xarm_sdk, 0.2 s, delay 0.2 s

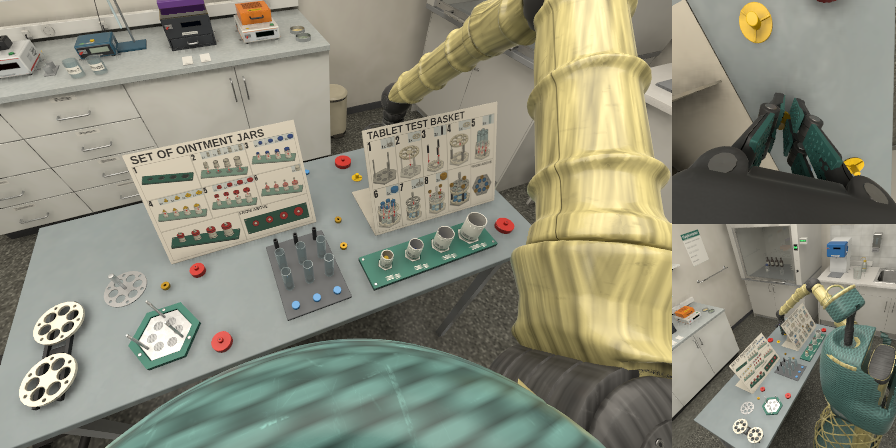R 830 -462 923, -1 0 -100, 81 -59 0, 10. Base. Head -20 51. Camera 122 -27 1601, 59 -21 -78, -34 -94 0
arm.set_servo_cartesian([829.6, -461.7, 923.2, -179.8, 0.2, 53.8])
arm.set_gripper_position(79)
base.move(0.0, 0.0, 0.0)
head.move(-19.6, 51.3)

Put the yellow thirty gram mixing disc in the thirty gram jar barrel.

arm.set_servo_cartesian([828.0, -454.7, 1000.4, -179.8, 0.0, 57.0])
arm.set_gripper_position(0)
base.move(0.0, 0.1, 0.0)
